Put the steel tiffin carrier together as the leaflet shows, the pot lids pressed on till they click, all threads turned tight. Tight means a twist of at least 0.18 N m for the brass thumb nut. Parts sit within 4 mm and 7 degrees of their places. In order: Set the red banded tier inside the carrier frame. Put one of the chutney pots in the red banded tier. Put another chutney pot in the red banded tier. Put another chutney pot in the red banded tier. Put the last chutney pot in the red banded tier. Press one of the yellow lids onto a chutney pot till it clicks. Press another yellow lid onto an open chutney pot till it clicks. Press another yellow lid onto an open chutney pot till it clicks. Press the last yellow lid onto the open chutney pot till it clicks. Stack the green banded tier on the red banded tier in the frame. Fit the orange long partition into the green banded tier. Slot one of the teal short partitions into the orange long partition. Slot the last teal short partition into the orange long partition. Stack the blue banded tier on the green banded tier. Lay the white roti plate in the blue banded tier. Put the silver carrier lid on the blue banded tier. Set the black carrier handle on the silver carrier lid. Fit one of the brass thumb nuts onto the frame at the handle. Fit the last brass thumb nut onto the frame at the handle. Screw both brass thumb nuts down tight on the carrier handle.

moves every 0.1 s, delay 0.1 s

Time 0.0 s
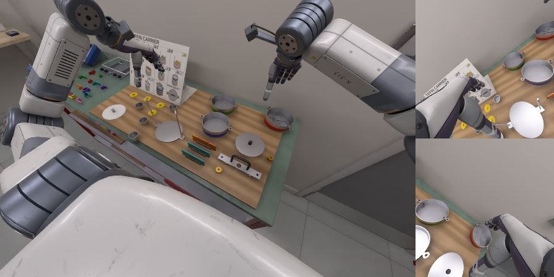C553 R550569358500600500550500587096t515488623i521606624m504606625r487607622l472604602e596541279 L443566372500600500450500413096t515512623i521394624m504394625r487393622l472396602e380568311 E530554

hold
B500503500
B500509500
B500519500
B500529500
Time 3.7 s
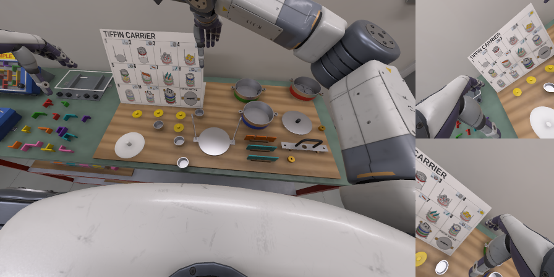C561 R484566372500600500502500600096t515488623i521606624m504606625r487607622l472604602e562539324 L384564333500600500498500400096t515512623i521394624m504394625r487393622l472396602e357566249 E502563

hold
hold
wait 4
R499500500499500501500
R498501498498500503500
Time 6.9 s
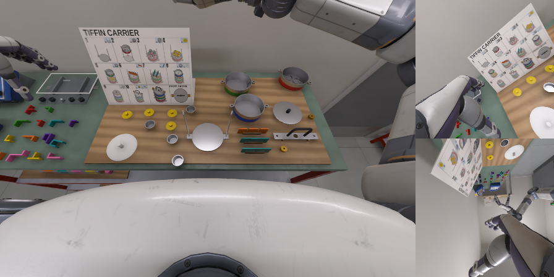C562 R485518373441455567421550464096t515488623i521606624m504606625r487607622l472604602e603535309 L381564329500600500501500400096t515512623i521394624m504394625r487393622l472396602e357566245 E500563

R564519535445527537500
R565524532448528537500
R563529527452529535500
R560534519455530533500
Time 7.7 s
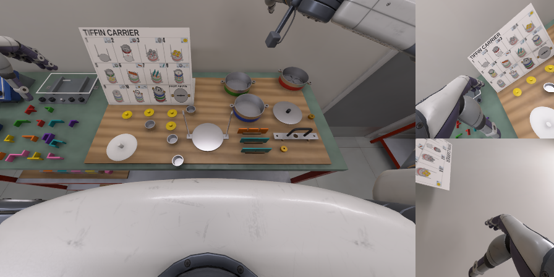C562 R537545393509562578428450548096t515488623i521606624m504606625r487607622l472604602e618534295 L381564329500600500501500400096t515512623i521394624m504394625r487393622l472396602e357566245 E500563

R537536483467527520500
R531531479470525517500
R527528476473523514500
R522524475476520512500e504495493
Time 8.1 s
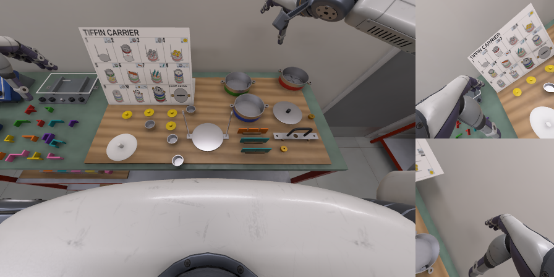C562 R551559384510591541464465587096t515488623i521606624m504606625r487607622l472604602e620534292 L381564329500600500501500400096t515512623i521394624m504394625r487393622l472396602e357566245 E500563

R518520476479517510500
R514516477481515508500
R511513479484513506500
R508509483487510504500
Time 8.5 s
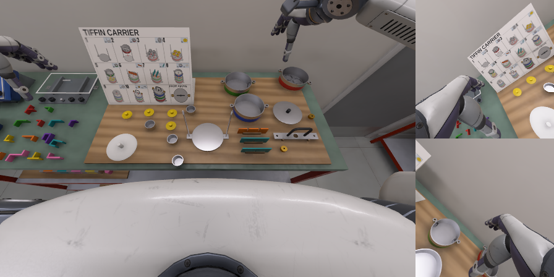C562 R558567374503599512489488599096t515488623i521606624m504606625r487607622l472604602e622533289 L381563329500600500501500400096t515512623i521394624m504394625r487393622l472396602e357566245 E500563

R506507487490507503500
R504504492494505502500
R502502496497503501500
hold
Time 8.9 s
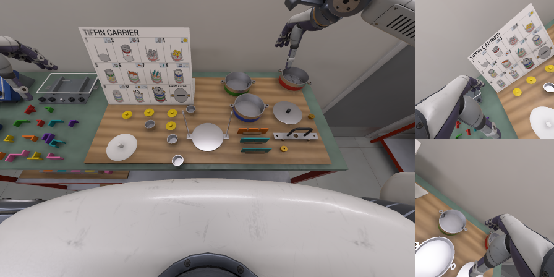C562 R560570369500600501499499600096t515488623i521606624m504606625r487607622l472604602e622533289 L381563329500600500501500400096t515512623i521394624m504394625r487393622l472396602e357566245 E500563

hold
hold
hold
L501500500
L503499501
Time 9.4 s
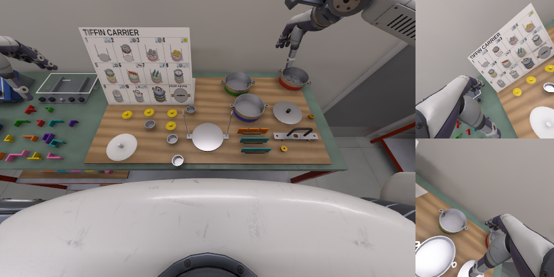C562 R560570369500600500499500600096t515488623i521606624m504606625r487607622l472604602e622533289 L381563329500600500501500400096t515512623i521394624m504394625r487393622l472396602e357566245 E500563

L506498503500501499500e500498504
L509497504e500499506
L511497504501502499500e501499509
L513497505e500497508
